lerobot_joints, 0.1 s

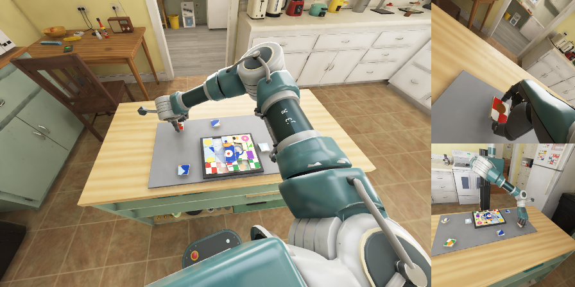R joints 98 15 -123 83 -120 63 -77, 645 -19 50, 0 0 -100, 94 -33 0, 27, tips 15 17 124, 16 75 125, 6 44 67, -10 40 60, -21 40 54. Torso joints 653. Base. Camera 124 -26 575, 55 -19 -81, -33 -94 0
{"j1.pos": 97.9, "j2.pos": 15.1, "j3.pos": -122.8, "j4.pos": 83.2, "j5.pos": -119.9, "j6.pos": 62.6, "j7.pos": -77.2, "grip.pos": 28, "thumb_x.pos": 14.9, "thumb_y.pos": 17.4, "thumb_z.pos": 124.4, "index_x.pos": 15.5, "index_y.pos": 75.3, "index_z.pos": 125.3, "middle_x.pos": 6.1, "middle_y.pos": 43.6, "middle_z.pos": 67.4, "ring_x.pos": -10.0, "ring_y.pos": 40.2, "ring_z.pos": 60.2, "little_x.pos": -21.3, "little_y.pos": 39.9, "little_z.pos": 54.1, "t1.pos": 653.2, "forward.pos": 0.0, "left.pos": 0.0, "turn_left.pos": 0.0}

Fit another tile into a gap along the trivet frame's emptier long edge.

{"j1.pos": 98.5, "j2.pos": 14.2, "j3.pos": -121.7, "j4.pos": 85.3, "j5.pos": -116.2, "j6.pos": 72.9, "j7.pos": -65.9, "grip.pos": 13, "thumb_x.pos": 15.7, "thumb_y.pos": 25.8, "thumb_z.pos": 123.4, "index_x.pos": 15.8, "index_y.pos": 67.3, "index_z.pos": 124.1, "middle_x.pos": 6.1, "middle_y.pos": 43.6, "middle_z.pos": 64.9, "ring_x.pos": -10.0, "ring_y.pos": 40.8, "ring_z.pos": 58.4, "little_x.pos": -21.1, "little_y.pos": 40.4, "little_z.pos": 53.1, "t1.pos": 653.2, "forward.pos": 0.1, "left.pos": 0.0, "turn_left.pos": 0.0}
